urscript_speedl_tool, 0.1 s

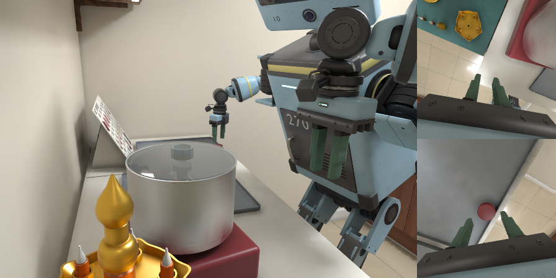R 58 412 1423, -1 100 -2, 56 2 83, 61. L 198 181 459, -1 100 0, -46 0 89, 27. Base. Camera 1261, 1 28 96, 100 -2 0

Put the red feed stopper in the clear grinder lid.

speedl(in_tool([-0.001, 0.006, 0.094, 0.00, 0.00, 0.00]), a=5) # right
rq_move(113) # right
speedl(in_tool([0.000, 0.000, 0.000, 0.00, 0.00, 0.00]), a=5) # left
rq_move(193) # left
set_base([0.000, 0.000, 0.00])
